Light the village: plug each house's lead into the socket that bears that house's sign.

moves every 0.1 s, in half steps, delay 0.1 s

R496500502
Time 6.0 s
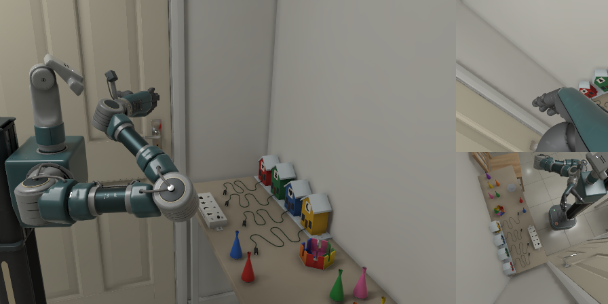C521 R429577577464500593593501536096t515488623i521606624m504606625r487607622l472604602e473614471

R498496502
R498484502e500486498
R498468502e500468498
R496454502e500456498
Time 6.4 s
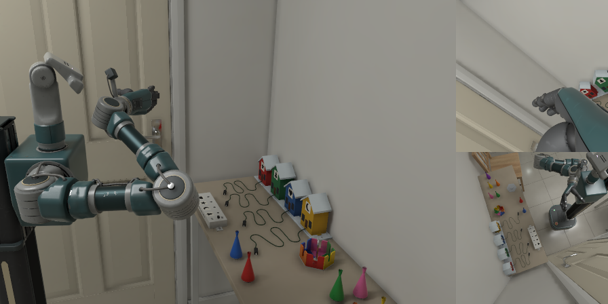C521 R429573577464500593593501536096t515488623i521606624m504606625r487607622l472604602e473610471

R496446504e500450498
R498448504e498450498
R498456502e500460498
R496458500e500460498
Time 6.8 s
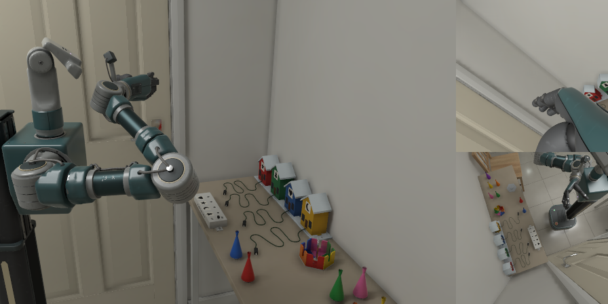C521 R429562577464500593593501536096t515488623i521606624m504606625r487607622l472604602e473599471

R496456502e500458500
R496456502e500458498
R496462504e500462500
R496476502e502476496
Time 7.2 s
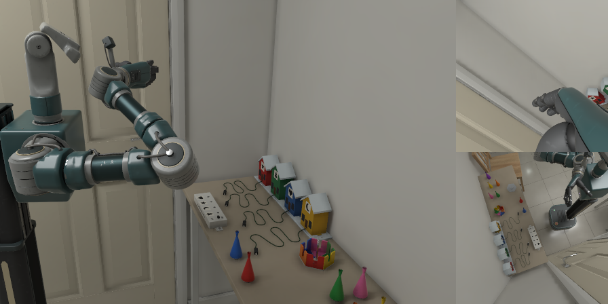C521 R429553577464500593593501536096t515488623i521606624m504606625r487607622l472604602e473590471

hold
R498498502
hold
hold
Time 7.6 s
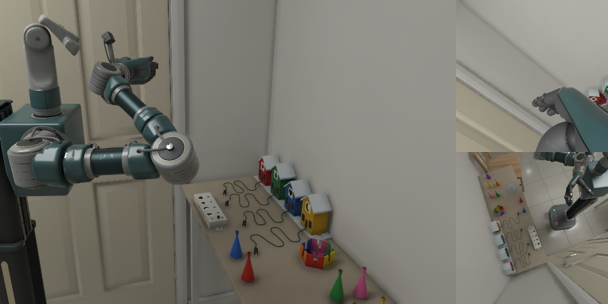C521 R429552577464500593593501536096t515488623i521606624m504606625r487607622l472604602e473589471

hold
B501501502
B504505510
B509511524
R500502508 B515518540
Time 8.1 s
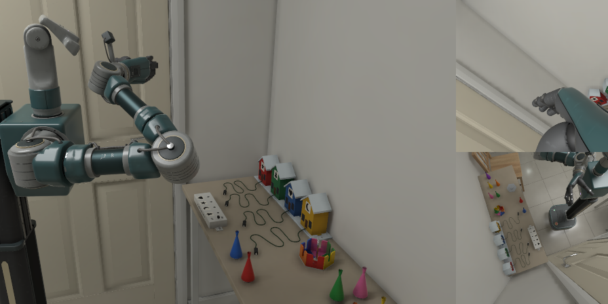C521 R428551578463500593593501537096t515488623i521606624m504606625r487607622l472604602e476589477

B521525553
B525530563
B527534569
B527535573
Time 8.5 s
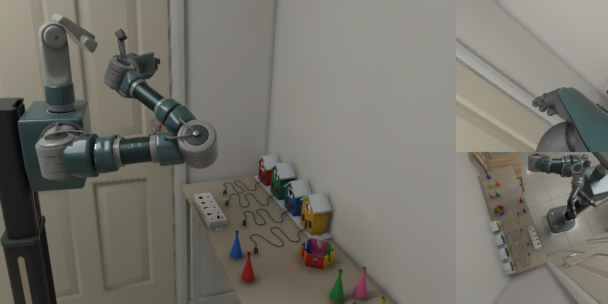C521 R426552600448500585585501552096t515488623i521606624m504606625r487607622l472604602e490589510

B526535573
B525533569
B523529562
B519524552
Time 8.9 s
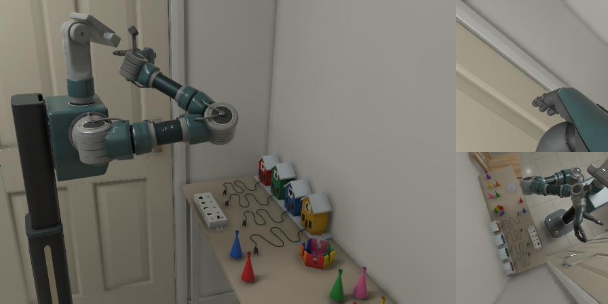C521 R417552626431500572572501569096t515488623i521606624m504606625r487607622l472604602e498588550

B515518540
B509512525
B504505510
hold
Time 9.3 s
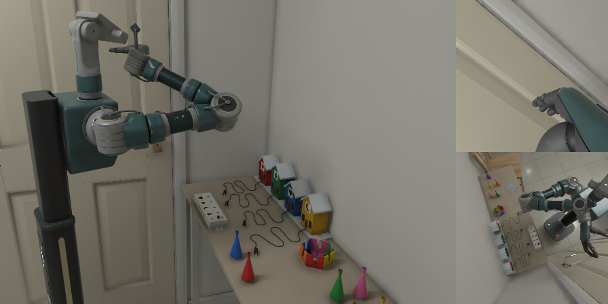C521 R410552639424500565565501576096t515488623i521606624m504606625r487607622l472604602e499588567

hold
hold
hold
hold
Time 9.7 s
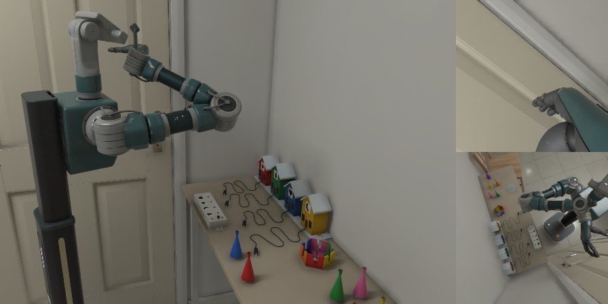C521 R410551637424500565565501576096t515488623i521606624m504606625r487607622l472604602e499589566

hold
hold
hold
hold
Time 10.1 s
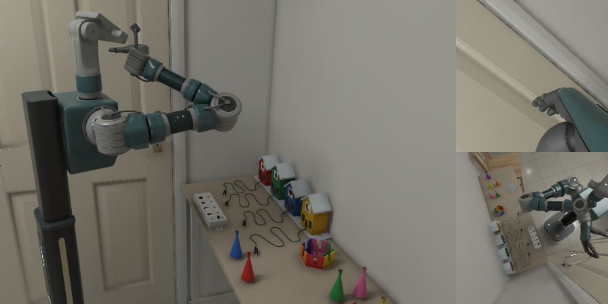C521 R410552638424500565565501576096t515488623i521606624m504606625r487607622l472604602e499589566

hold
Ri499500500m500493500r500499500
Ri497500500m500467494r500480501l501492504
Ri495500500m501445473r501448487l503463506
Rm502451457r502439457l507440486
Ri497500500m502475462r502461448l506449460
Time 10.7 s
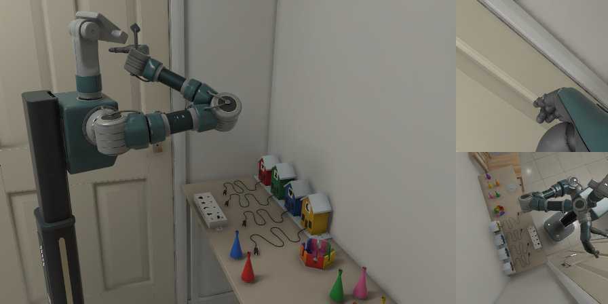C521 R410552638424500565565501576079t515488623i517605624m505558607r488565615l473577609e499589566

Rm501493480r502488463l507477456
Rm500498493r501499489l501496475
Rm500499495r500500498
R498502500t500501500m500500496r500500498
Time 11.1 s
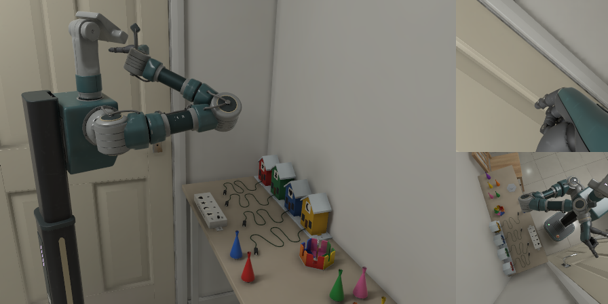C521 R410552638424500565565501576072t515488623i515605624m506543578r490540570l479538563e499589566

R504514500494502496500l500500498
R514528498486504494500t500502501i500497501r500500497l500501497
R532548495476506491500t500502501
R546564495470508487500t500504501i500496501
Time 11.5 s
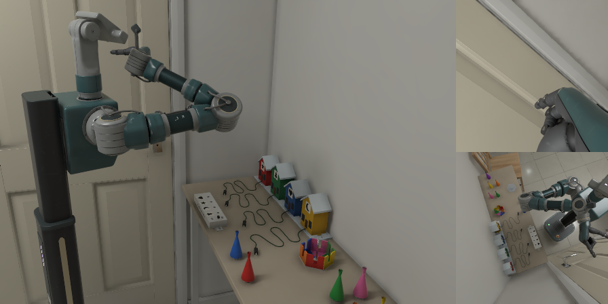C521 R413556638425507566566505575069t515489623i515604624m506544574r490540566l479539561e501588561

R554572494466508485500
R556574494464510485500t500502500i500496500
R556574496464510485500t500503501i500498501
R556572496464510487500t500509502i500490502m500500499r500500499l500500499
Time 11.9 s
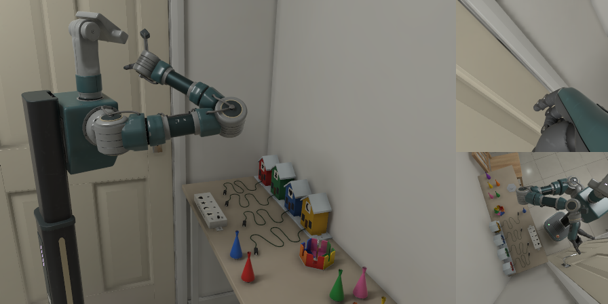C521 R426573636432531566572516567064t515493624i515599625m506544574r490540566l479539560e505589550

R558572496464508487500t500501500i500497500m501500500r500501500
R560572496466508485500t500500499i500499499m500500501
R560572496466510485500t500500499i500501499r500500501
R560574496464510485500t500503499i500497499
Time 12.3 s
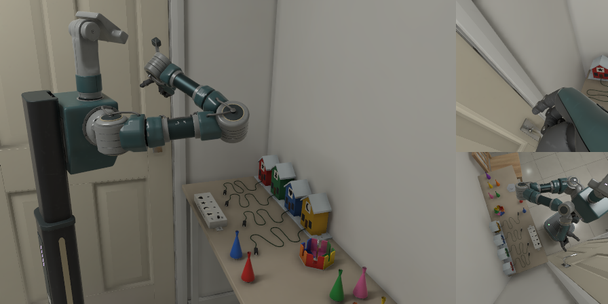C521 R439589635440554559578524557058t515497625i515595626m506544575r490541566l479539559e506590543

R560572498464510485500t500503500i500496500
R560572498464510485500t500504500i500495500m500500499
R558574496466510485500t500505500l500500501
R558574496466508485500i500495500
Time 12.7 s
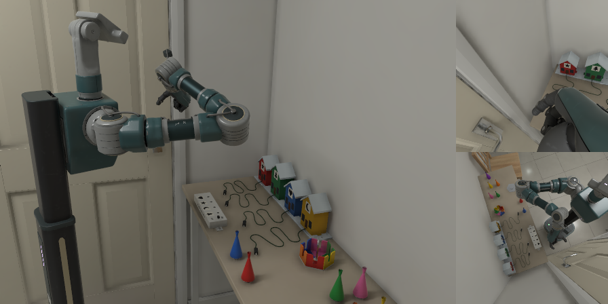C521 R453606634450574546585530544050t515501625i515589625m506544574r490540566l479539559e506591541

R558574498464510485500t500504500
R558574498464510485500t500504500i500495500
R556574500466510485500t500504500
R556576498466510485500t500504500i500495500
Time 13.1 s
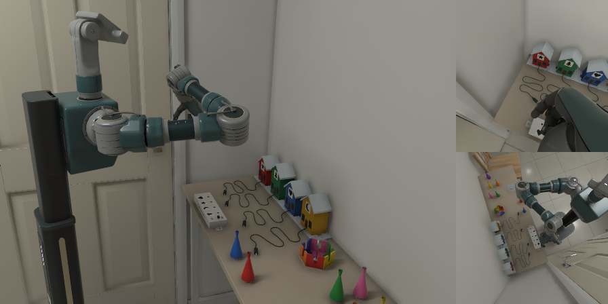C521 R467623633461588528590531530042t515507625i515584625m506544574r490540566l479539560e506592544

R556576498466510485500t500504500
R554576498466508485500t500504500i500496500
R552578500466508485500t500504500i500497500
R548580500464510485500t500504500i500495500
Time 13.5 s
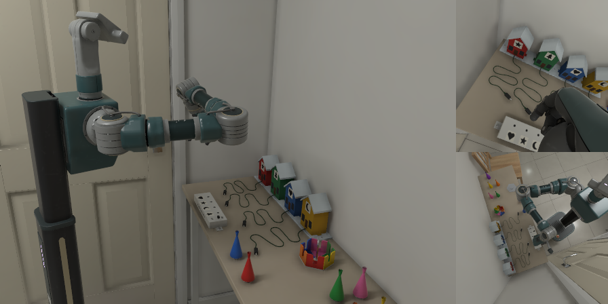C521 R480640632471596506595527517035t515511624i515579625m506544574r490540566l479539560e505594551

R546580501464510485500t500504500
R546580501466508485500t500504500i500495500e486506550
R544580499466508485500t500504500e482504557
R542580501466510485500t500504500i500496500
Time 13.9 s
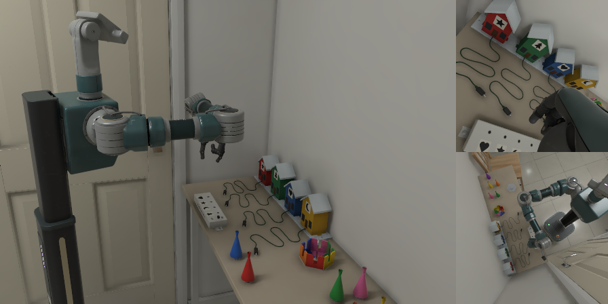C521 R491657631481596482598520504028t515516624i515574626m506543574r490540566l479539560e502596562

R540584501466510485500t500504500e472512571
R538584501465508483500t500505500i500495500
R536582503467508483500t500505500
R530582501468508485500t500505500i500496500
